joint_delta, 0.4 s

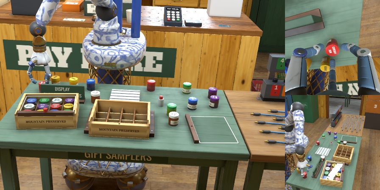R joints 23 40 -24 119 33 29 58, 345 -274 64, -1 1 -100, -65 -76 0, 53, tips 0 -34 147, 30 17 147, -30 17 147. Torso joints 591. Base. Camera 1914 210 760, -90 0 -43, -2 100 4

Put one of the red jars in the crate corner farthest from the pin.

R511514513499511485490485t500508500i493496500m506497500 B500500500
